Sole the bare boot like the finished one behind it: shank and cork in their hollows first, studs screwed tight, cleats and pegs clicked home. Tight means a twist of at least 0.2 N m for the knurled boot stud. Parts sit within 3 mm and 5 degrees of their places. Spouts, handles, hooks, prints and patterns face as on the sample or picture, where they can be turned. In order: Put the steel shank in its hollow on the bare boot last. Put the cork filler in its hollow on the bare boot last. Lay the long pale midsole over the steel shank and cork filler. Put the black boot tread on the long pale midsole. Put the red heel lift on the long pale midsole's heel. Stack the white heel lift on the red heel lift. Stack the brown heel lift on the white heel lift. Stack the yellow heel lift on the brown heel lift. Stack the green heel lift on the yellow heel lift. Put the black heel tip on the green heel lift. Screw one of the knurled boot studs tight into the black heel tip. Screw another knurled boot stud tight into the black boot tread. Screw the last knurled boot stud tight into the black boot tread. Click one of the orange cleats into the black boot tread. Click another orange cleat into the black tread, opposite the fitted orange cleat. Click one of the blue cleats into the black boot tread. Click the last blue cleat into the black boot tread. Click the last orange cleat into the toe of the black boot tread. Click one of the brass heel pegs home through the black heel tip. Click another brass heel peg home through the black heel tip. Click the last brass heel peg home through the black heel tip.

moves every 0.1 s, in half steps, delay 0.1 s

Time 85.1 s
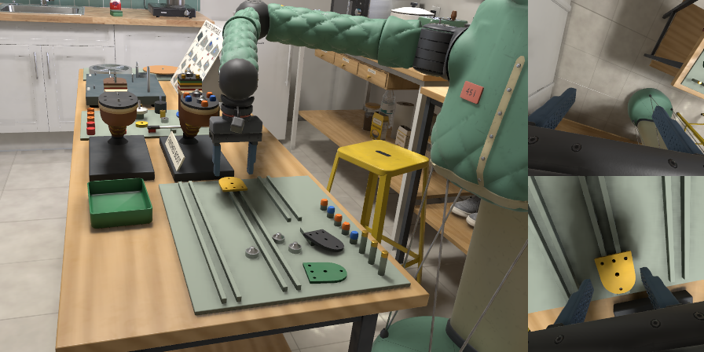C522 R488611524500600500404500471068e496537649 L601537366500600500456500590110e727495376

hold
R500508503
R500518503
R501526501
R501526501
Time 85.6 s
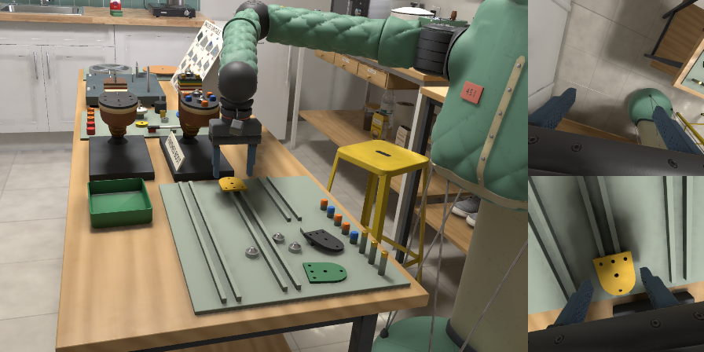C522 R488613524500600500404500471068e496538649 L601537366500600500456500590110e726495376

R503522503
R502516504
hold
R500500503
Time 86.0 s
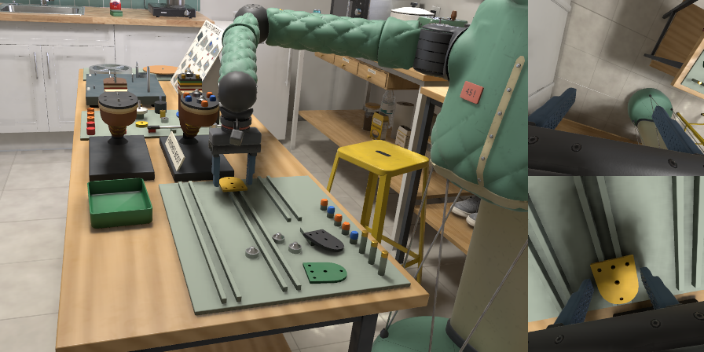C522 R488618525500600500404500471068e496540649 L601537366500600500456500590110e727495376

R501498501500500500482
hold
hold
hold
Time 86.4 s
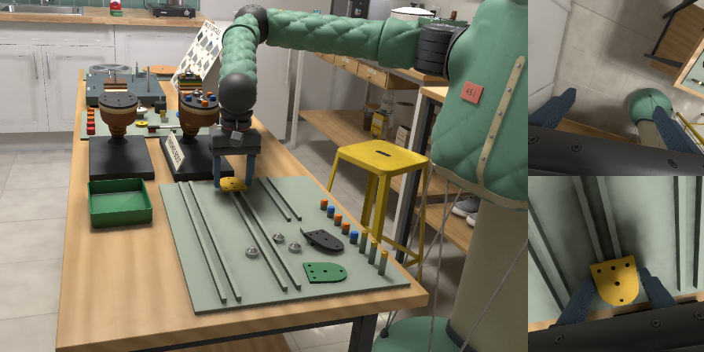C522 R488618524500600500404500471057e496540649 L601537366500600500456500590110e727495376

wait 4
R500486503
R500472503
R500456503e500480500
R499444504e500476497
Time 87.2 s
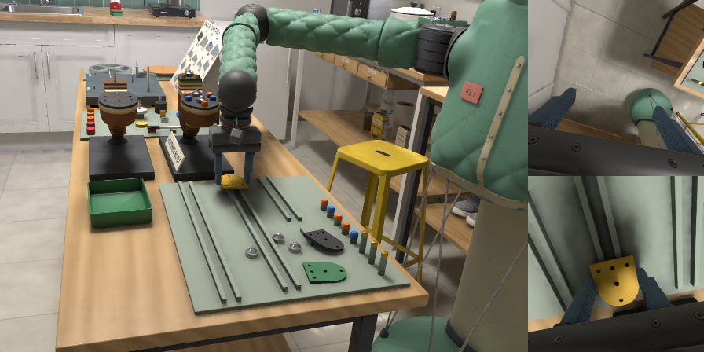C522 R488616524500600500404500471057e496539649 L601537366500600500456500590110e727495376

R492426509e503472506
R485410513e504468507
R479394519e507462512
R477380519e507458510
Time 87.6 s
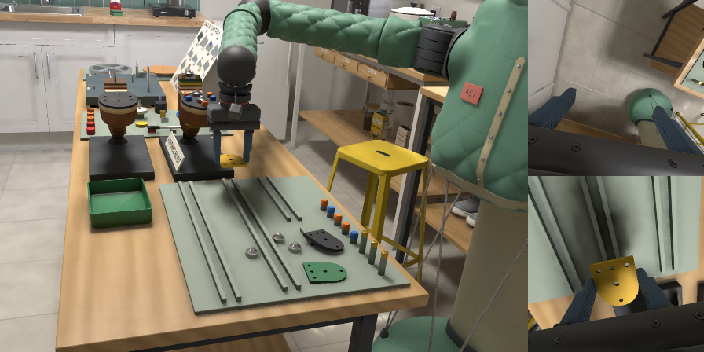C522 R487602526500600500404500471057e497533651 L601537366500600500456500590110e727495376

R475376521e509456508
R474380522e509460508
R460392531e510466512
R443412546e512474517
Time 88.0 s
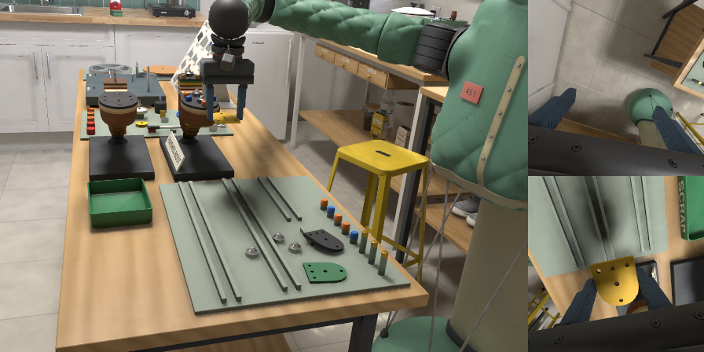C522 R480574530500600500404500471057e501522656 L601537365500600500456500590110e727495376

R424446561e514490526
R406468571e514500529
R398484577
R401486574
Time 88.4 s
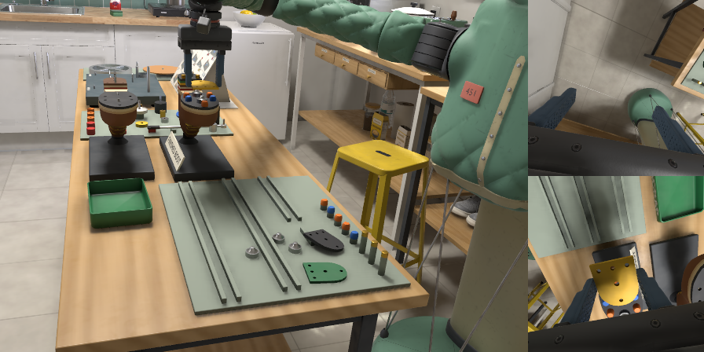C522 R463563543500600500404500471057e504521663 L601537366500600500456500590110e726495376

R402486575
R401484577
R401486577e502504504
R398486577e498496496
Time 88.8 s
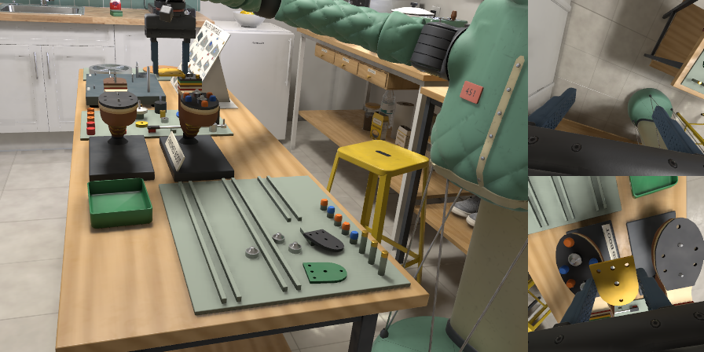C522 R445561556500600500404500471057e506522666 L601537366500600500456500590110e727495376

R399488575
R401494574
R409510568
R421526561
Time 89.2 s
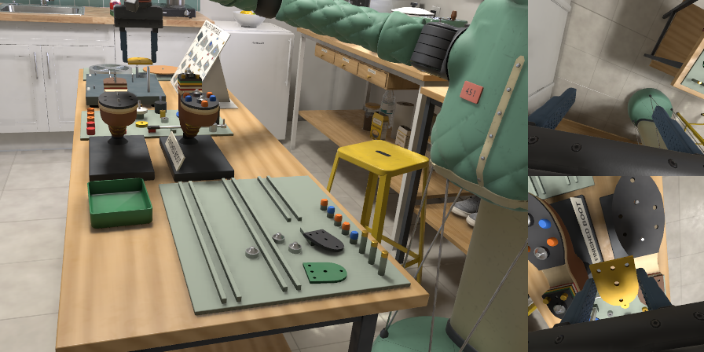C522 R421559574501600500404500471057e506523666 L601537366500600500456500590110e727495376

R437532550
R450530538
R468522525
R482514516e491500483
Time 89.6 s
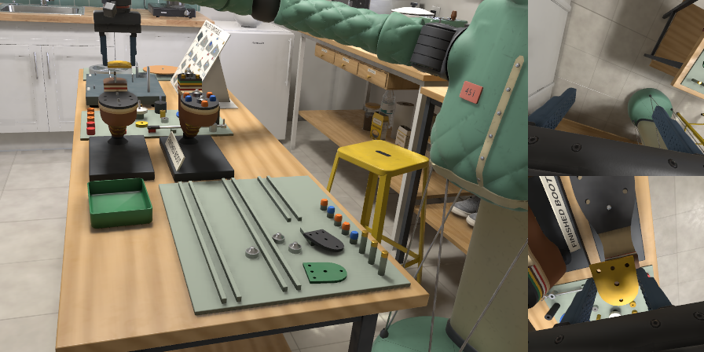C522 R409565583500600500404500471057e505525665 L600537366500600500456500590110e727495376

R495504506
hold
hold
hold
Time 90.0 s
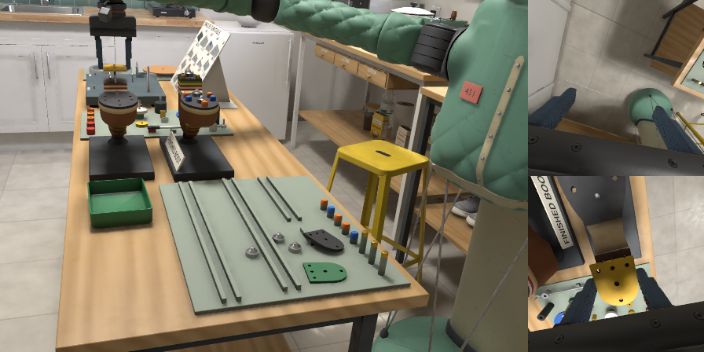C522 R407567585500600500404500471057e505525665 L601537366500600500456500590110e727495376

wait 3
R503498500
hold
hold
R501496501
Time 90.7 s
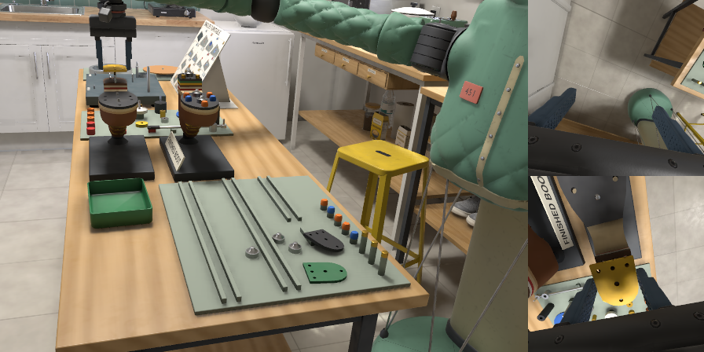C522 R407568585500600500404500471057e505525665 L600537366500600500456500590110e727495376

hold
R501500501
R501506501
R501512501
R501514501
R501516501
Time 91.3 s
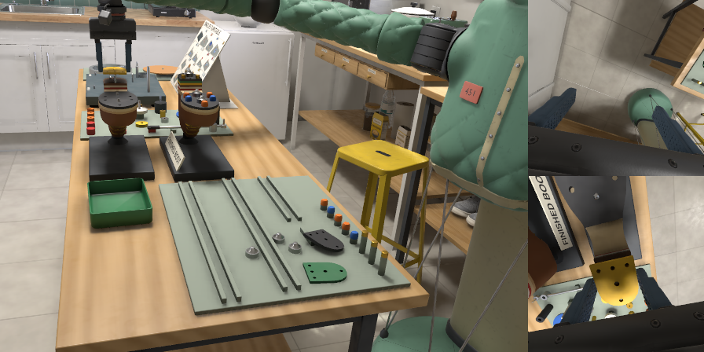C522 R407570585500600500404500471057e504526665 L600537366500600500456500590110e727495376

R501516501
R503518503
R501518501
R501510501500500500510
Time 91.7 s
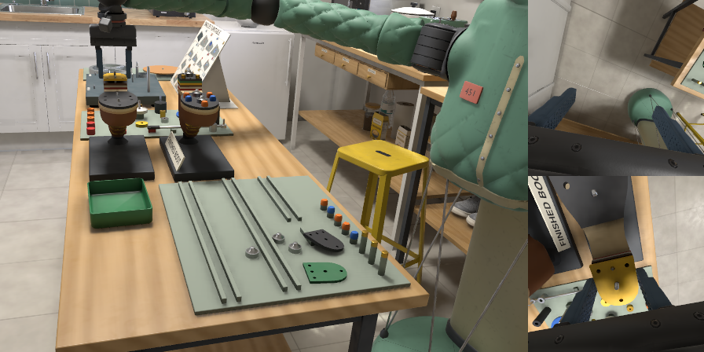C522 R407574585500600500404500471057e504527665 L600537366500600500456500590110e727495376

hold
hold
hold
R501498501
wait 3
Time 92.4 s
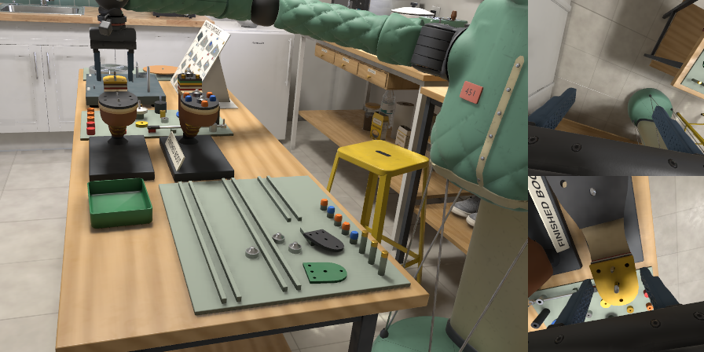C522 R407575584500600501404500471067e504528665 L600537366500600500456500590110e727495376

R503484503
R504468501
R506444497499504501500
R515432487499510501500
R538434459500520500500
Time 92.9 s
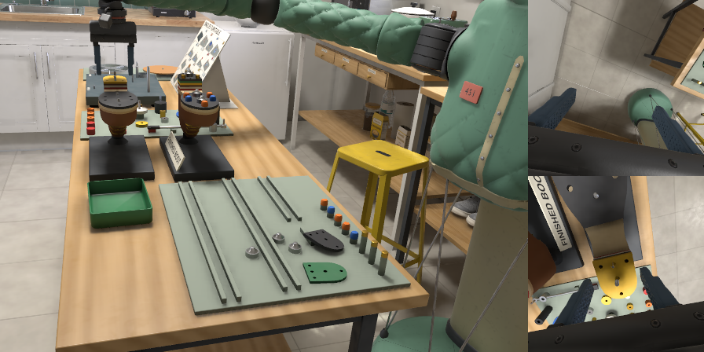C522 R407569584500600500404500472067e505526665 L600537366500600500456500590110e727495376

R561450431500530500500e491474475
R581472411500534500500
R589490405500534500500
R590504404499532499500
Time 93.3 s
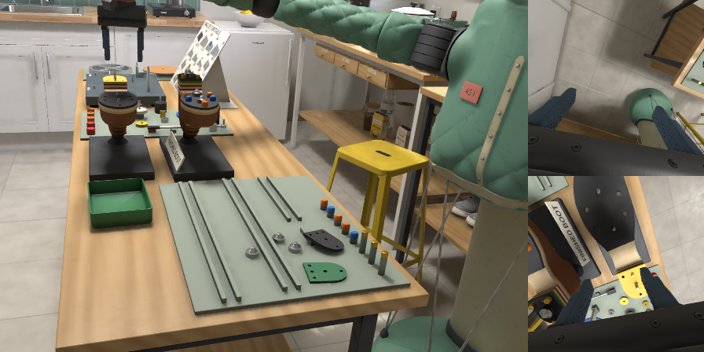C522 R418559572499600500400499491067e504521664 L601537366500600500456500590110e727495376

R589510405499532499500
R587512407499532499500e480494457
R586514405499532499500e479490450
R587512404499534499500e478490447
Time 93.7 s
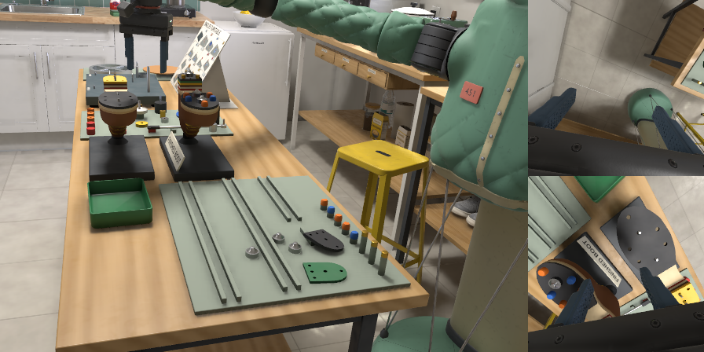C522 R436561551499600500401499514067e502520659 L600537366500600500456500590110e727495376

R590514404500534500500e475494439
R587518407500534500500e475496436
R586524408499532499500e477496434
R585530409499532499500
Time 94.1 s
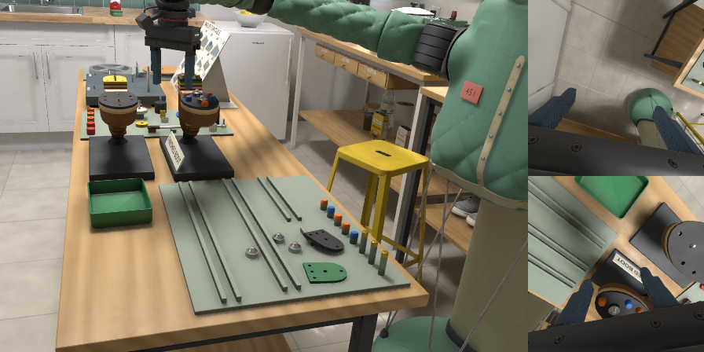C522 R456565528499600501409499541067e497518646 L601537365500600500456500590110e727495376

R585536409499534499500
R585544409499534499500
R581546411499532499500
R581550411499532501500e479510409
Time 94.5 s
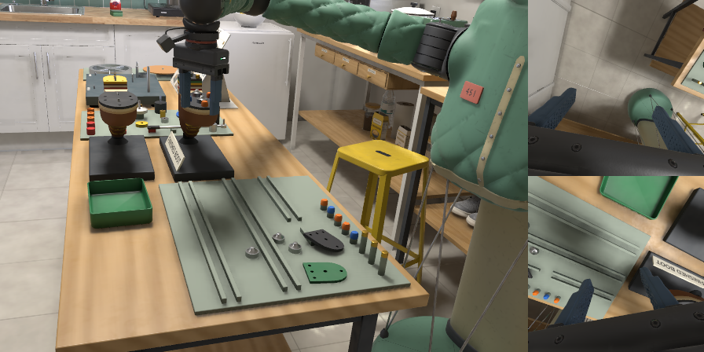C522 R474574508500600500421500561067e493519631 L601537366500600500456500590110e727495376

R581548414499532501500e483504407
R581546414499532499500e484510406
R581548414499534499500e485518401
R582550412500534500500e489516394
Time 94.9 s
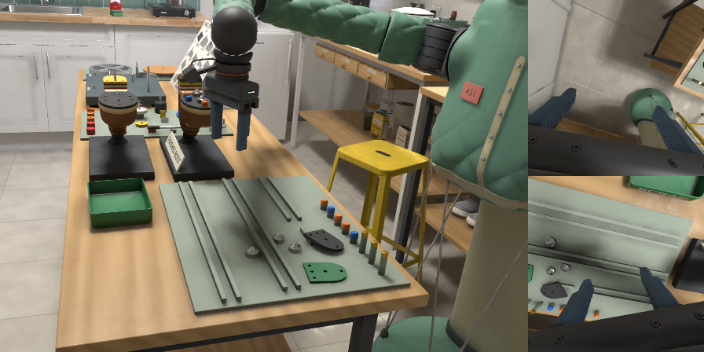C522 R488583491500600500435500576067e490519618 L601537365500600500456500590110e727495376

R581550414500532500500e494518393
R581548414497532500500e498520391
R579546415497532500500
R581548414500532500500
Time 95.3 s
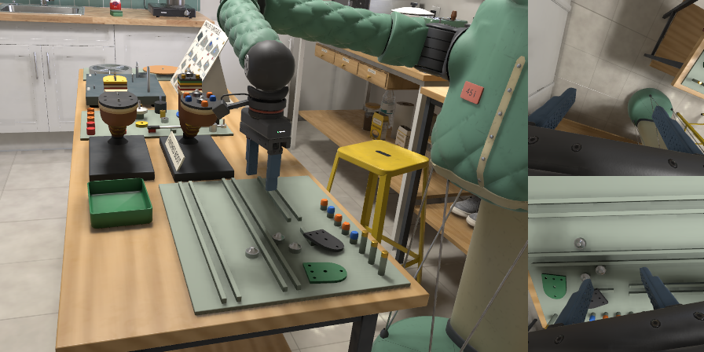C522 R505594472500600500455500589067e489522597 L601537365500600500456500590110e726494376

R582550412500532500500
R578548417499530501500
R570544426497524500500
R559536437499518499500
